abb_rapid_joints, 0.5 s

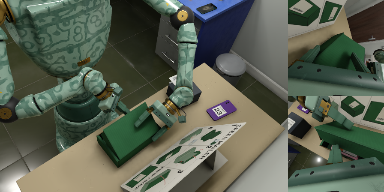R joints 38 22 -73 115 35 -83 69, 408 29 918, 54 40 -74, 59 -81 -1, 0. L joints 81 23 -127 62 -2 47 100, 517 47 897, 2 -86 -50, -57 -42 70, 100. Torso joints 399. Base. Camera 820 -301 1761, -41 42 -81, 63 77 8
T_ROB_R: MoveAbsJ [38.5,22.0,-72.8,114.6,35.3,-83.3,68.8], vmax, fine, tool0;
T_ROB_R: g_MoveTo 0.0;
T_ROB_L: MoveAbsJ [80.9,23.1,-126.7,62.5,-2.0,47.3,100.3], vmax, fine, tool0;
T_ROB_L: g_MoveTo 100.2;
Set_torso [399.5];
Set_base [0.0,0.0,0.0];

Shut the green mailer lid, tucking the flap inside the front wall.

T_ROB_R: MoveAbsJ [38.1,21.9,-73.1,113.5,34.3,-82.3,68.6], vmax, fine, tool0;
T_ROB_L: MoveAbsJ [80.0,23.1,-126.2,61.9,-2.3,47.7,99.0], vmax, fine, tool0;
T_ROB_L: g_MoveTo 100.0;
Set_base [0.1,0.0,0.0];
